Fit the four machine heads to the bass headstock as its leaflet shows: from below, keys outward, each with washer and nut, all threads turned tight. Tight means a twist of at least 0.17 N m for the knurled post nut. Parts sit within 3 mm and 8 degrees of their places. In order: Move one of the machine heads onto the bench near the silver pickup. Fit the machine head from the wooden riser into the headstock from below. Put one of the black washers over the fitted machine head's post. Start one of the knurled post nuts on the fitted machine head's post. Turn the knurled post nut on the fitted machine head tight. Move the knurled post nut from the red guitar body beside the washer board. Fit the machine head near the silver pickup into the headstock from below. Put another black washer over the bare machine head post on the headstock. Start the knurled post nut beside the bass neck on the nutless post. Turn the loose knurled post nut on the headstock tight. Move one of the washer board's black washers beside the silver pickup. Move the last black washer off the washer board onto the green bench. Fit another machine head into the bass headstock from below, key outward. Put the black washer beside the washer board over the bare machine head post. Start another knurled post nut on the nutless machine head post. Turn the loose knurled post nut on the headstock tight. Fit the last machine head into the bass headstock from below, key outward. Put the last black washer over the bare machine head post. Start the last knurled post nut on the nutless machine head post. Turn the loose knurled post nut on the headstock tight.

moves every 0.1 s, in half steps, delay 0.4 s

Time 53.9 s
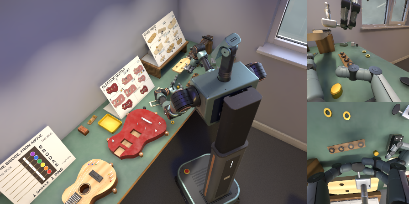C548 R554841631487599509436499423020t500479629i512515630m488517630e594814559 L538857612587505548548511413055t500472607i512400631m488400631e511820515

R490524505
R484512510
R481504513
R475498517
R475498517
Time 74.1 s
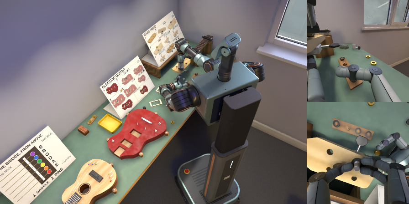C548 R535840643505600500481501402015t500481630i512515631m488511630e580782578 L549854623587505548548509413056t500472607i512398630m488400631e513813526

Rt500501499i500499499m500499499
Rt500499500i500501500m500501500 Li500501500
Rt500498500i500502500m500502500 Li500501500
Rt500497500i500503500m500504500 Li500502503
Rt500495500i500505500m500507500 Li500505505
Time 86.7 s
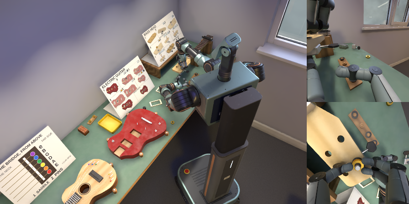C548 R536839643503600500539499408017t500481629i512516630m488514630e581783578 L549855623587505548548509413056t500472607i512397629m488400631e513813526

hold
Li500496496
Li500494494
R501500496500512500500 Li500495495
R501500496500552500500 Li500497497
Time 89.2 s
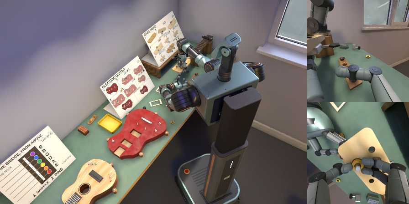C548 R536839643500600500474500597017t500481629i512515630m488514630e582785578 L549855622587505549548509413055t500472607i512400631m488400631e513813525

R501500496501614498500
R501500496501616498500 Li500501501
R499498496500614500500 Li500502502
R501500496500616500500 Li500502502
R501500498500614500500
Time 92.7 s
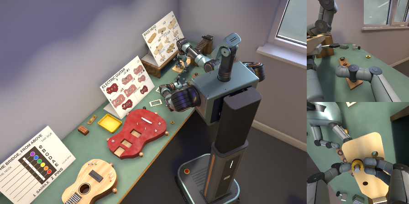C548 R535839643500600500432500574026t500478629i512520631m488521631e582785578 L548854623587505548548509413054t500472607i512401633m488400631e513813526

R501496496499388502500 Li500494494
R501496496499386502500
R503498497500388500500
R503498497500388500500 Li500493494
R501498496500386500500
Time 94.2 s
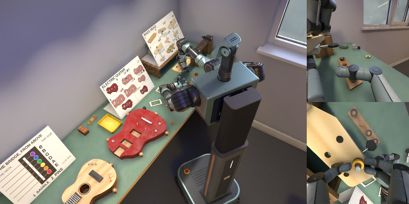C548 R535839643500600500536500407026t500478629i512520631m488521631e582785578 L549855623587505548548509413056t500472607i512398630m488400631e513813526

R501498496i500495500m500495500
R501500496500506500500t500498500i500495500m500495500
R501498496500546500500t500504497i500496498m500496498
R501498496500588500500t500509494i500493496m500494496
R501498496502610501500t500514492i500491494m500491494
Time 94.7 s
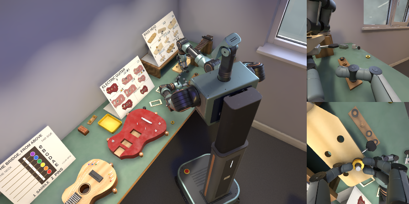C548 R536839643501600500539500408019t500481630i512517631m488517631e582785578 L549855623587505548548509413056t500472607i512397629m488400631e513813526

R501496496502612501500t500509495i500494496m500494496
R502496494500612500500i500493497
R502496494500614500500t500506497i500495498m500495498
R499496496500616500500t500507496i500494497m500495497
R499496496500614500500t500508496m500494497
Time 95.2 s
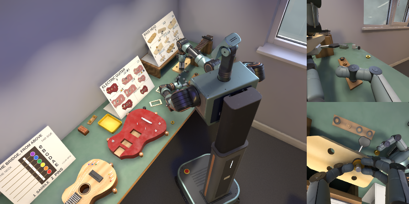C548 R536840643500600500477500403014t500483628i512514629m488514629e582785578 L549855623587505548548509413056t500472607i512397628m488400631e513813526

R499496496500612500500t500509495i500493496m500493496
R499496496500616500500t500512495i500490496m500491496
R499496496502616501500t500511495
R499496496502616501500i500491496
R499498496500616500500m500492496
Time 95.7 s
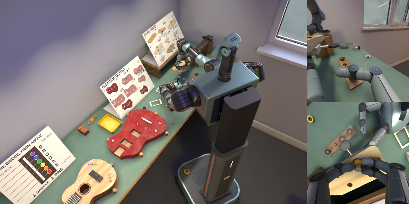C548 R536840643500600499404500471014t500483628i512514630m488514630e582785578 L549855623587505548548509413057t500472607i512396628m488400631e513813526

R499498497500616500500t500510495i500492496m500493496
R499496497500614500500t500509496m500493497
R501496498502614501500i500493497m500494497
R501498498503616499500
R501498498501616498500t500508496
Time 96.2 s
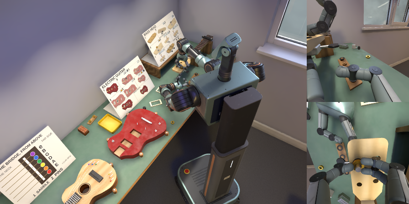C548 R536840643500600499427501569013t500483628i512514630m488513630e582785578 L549855623587505548548509413057t500472607i512396628m488400631e513813526

R501498498500616500500
R501498498502616501500
R501498498502614501500t500508497i500494497
R501498498500614500500
R503498499500614500500
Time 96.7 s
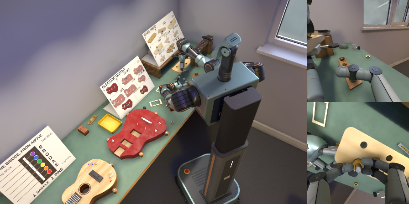C548 R536840643501600499523501597014t500483629i512514630m488513630e582785578 L549854622587505548548509413057t500472607i512396628m488400631e513813526

R503498499500614500500
R503498497501616498500
R503496497501616498500
R501496496500616500500
R503498497500608500500
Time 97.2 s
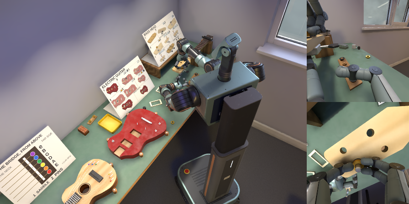C548 R535840643500600500596500530014t500483629i512514630m488513630e582785578 L549854623587505548548509413057t500472607i512396628m488400631e513813526

R503498497500568500500
R501498496500526500500t500506497i500494497m500496497
Rt500505498i500495498m500497498
hold
Rt500504499i500496499m500497499
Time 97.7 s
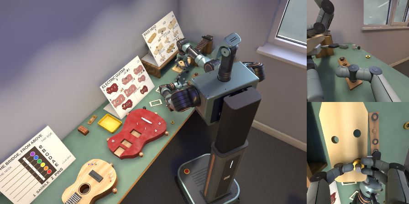C548 R535840643500600500577500436014t500483629i512514630m488513630e582785578 L549855623587505548548509413057t500472607i512396628m488400631e513813526

R503496497t500501499i500499499m500499499
R503496497500492500500t500499500i500501500m500501500
R501496496500454500500t500498500i500502500m500502500
R502498494500412500500t500497500i500503500m500503500
R502498494500390500500t500496500i500504500m500504500
R503498497500386500500t500496500i500504499m500505499
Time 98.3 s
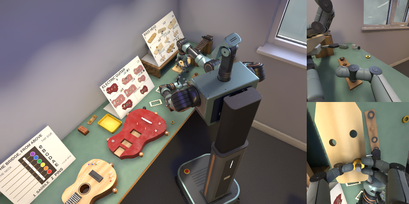C548 R535840643500600500574500432016t500482629i512515631m488515630e582785578 L549855623587505548548509413057t500472607i512396628m488400631e513813526

R501496496500384500500i500503500m500504500
R501496496500386500500t500499500m500502500
R501496496499388502500t500501500
R503496497499388502500
R503498497502386501500
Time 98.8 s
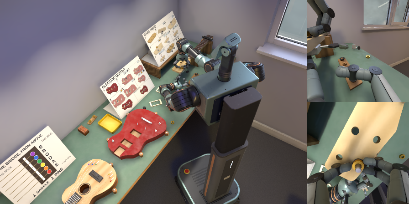C548 R536840643501600499599500510025t500477629i512520630m488520630e582785578 L549855623587505548548509413057t500472607i512396628m488400631e513813526

R502498494502384501500
R502498494500384500500
R501496496500386500500
R503496499500386500500
R501496496500384500500
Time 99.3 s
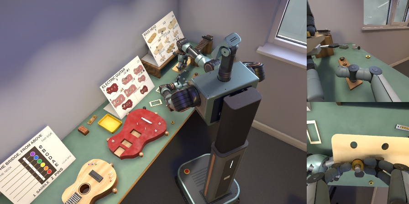C548 R536840643500600500543500590026t500478629i512521631m488521630e582785578 L549855623587505548548509413057t500472607i512396628m488400631e513813526

R501496496500386500500
R502496494500386500500
R503496497500386500500
R503498497500388500500
R501498496500386500500
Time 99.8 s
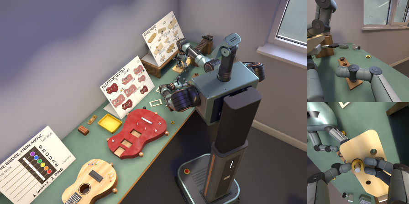C548 R535840643500600500443500582026t500478629i512521631m488521630e582785578 L549855623587505548548509413057t500472607i512396628m488400631e513813526

R501498496500386500500
R501496496500388500500
R503496497500388500500
R502496494500384500500
R502496494500384500500
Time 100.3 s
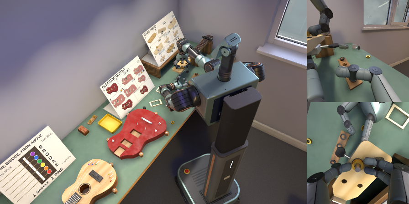C548 R535840643500600500400500492026t500478629i512521631m488521630e582785578 L549855623587505548548509413057t500472607i512396628m488400631e513813526

R501498496500384500500
R501498496500386500500
R503496497500388500500
R501496496500394500500
R501496496500432500500
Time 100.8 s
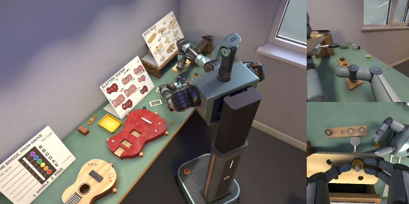C548 R536839643500600500457500410026t500478629i512521631m488521630e582785578 L549855623587505548548509413057t500472607i512396628m488400631e513813526

R501498496500474500500
hold
hold
R503496497500496500500t500504500i500496500m500496500
R503496497500494500500t500505500i500495500
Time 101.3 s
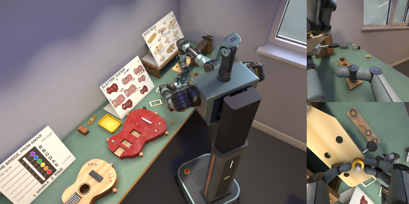C548 R535839643500600500536500407026t500478629i512521631m488521630e582785578 L549855623587505548548509413057t500472607i512396628m488400631e513813526

Ri500495500m500495500
R502498494500506500500t500498500i500495500m500495500
R502498494502546501500t500501499i500498499m500498499
R502500494502588501500t500508496i500494497m500495497
R501498496500608500500t500514492i500491495m500491495
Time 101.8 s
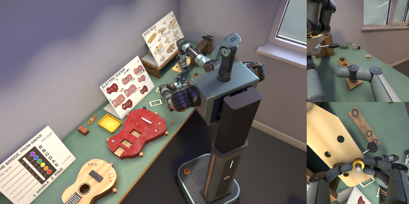C548 R536839643501600500539499408019t500481629i512517631m488518630e582784578 L549855623587505548548509413057t500472607i512396628m488400631e513813526

R501498498500612500500t500515491i500490494m500490494
R501496496500614500500t500515492i500488494m500488494
R501496496502616501500
R501498496500616500500t500514492
R499498496500614500500t500513493m500489495
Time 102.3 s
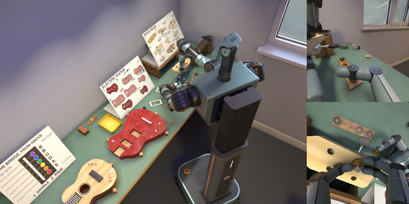C548 R536840643500600499478500403016t500483629i512515630m488515630e582785578 L549855623587505548548509413057t500472607i512396628m488400631e513813526

R499498496501614498500t500512493i500489495
R499498497501614498500i500490495m500490495
R501498498500616500500t500511494
R501498498502614501500
R501498498503614499500i500491495
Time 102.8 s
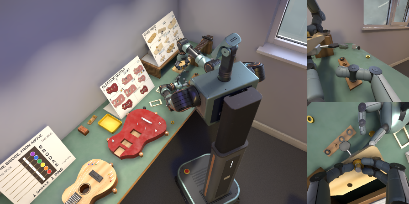C548 R536840643500600499404500471015t500483629i512515630m488516630e582785578 L549855623587505548548509413057t500472607i512396628m488400631e513813526

R501498498501614498500t500510494
R501498498500614500500m500491496
R501498498500614500500i500491496
R501498496500616500500
R501498496500616500500
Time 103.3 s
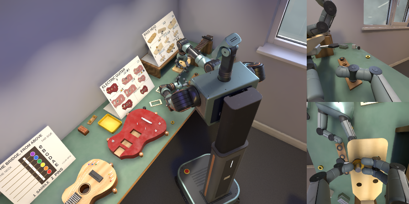C548 R536840643500600500428500569015t500483629i512515630m488515630e582785578 L549854622587505548548509413057t500472607i512396628m488400631e513813526

R501498496500616500500
R501498496501616498500
R501498496501614498500
R501498496500616500500
R501498496500614500500
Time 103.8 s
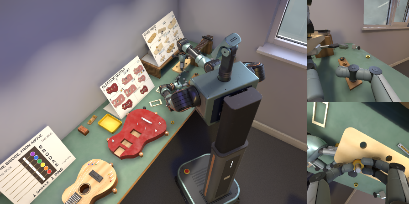C548 R536840643500600500523500597015t500483629i512514631m488515630e582785578 L549855622587505548548509413057t500472607i512396628m488400631e513813526

R501498496500614500500
R501498496500614500500
R501498496500612500500t500509495i500492495
R501498496500614500500
R501498496502608501500
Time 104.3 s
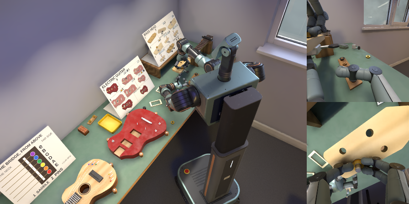C548 R536840643501600500596499528015t500483629i512515631m488515631e582785578 L549855623587505548548509413057t500472607i512396628m488400631e513813526

R501498496502570501500
R501498496500526500500
hold
hold
R501496496t500507497i500494497m500493497
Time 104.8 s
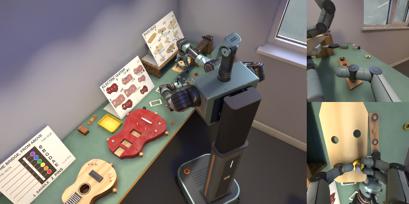C548 R536840643500600500577500436015t500483629i512515631m488515631e582785578 L549855623587505548548509413057t500472607i512396628m488400631e513813526

R501496496502492501500t500502499i500498499m500498499
R501496496502454501500t500499500i500501500m500501500
R501498496500412500500t500498500i500502500m500502500
R501498496500392500500t500497500i500503500m500504500
R503498497500386500500t500496500i500504500m500504500
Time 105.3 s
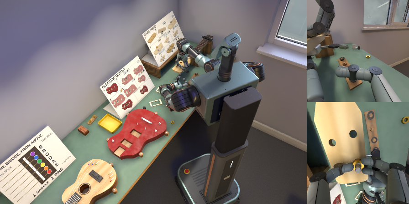C548 R536840643500600499574499433015t500483629i512515631m488515631e582785578 L549855623587505548548509413057t500472607i512396628m488400631e513813526

R503498497500384500500m500503500
R501498496500384500500i500503500m500502500
R501496496499386502500
R501496496500386500500
R503496497500384500500
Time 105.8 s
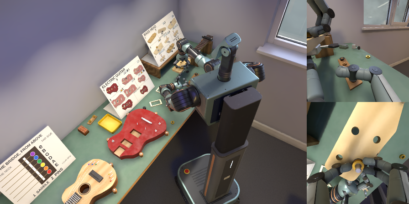C548 R536840643501600500599499510024t500478629i512519631m488519631e582785578 L549855623587505548548509413057t500472607i512396628m488400631e513813526

R502496494500386500500
R504498495500386500500
R501498496500386500500
R501496496500386500500
R501496496500384500500
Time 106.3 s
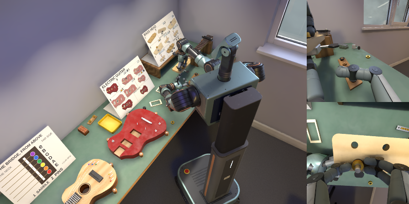C548 R535840643500600500541500591026t500477629i512521631m488521631e582785578 L549855623587505548548509413057t500472607i512396628m488400631e513813526

R501498496500386500500
R501496496500388500500
R503496497500386500500
R503498497500384500500
R503498497500386500500
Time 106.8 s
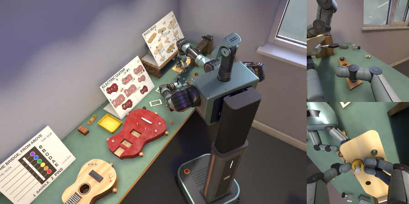C548 R535840643500600500441500581026t500477629i512521631m488521631e582785578 L549855623587505548548509413057t500472607i512396628m488400631e513813526

R501496496500388500500
R501496496500386500500
R501496496500386500500
R502498494500390500500
R502498494500428500500
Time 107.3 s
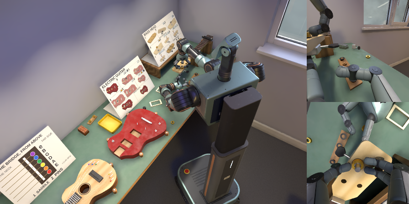C548 R536840643500600500401500489026t500477629i512521631m488521631e582785578 L549855623587505548548509413057t500472607i512396628m488400631e513813526

R501498496500472500500
hold
hold
R503496497500496500500t500505501i500496500m500496500
R504496495500494500500t500506501i500495500m500495500
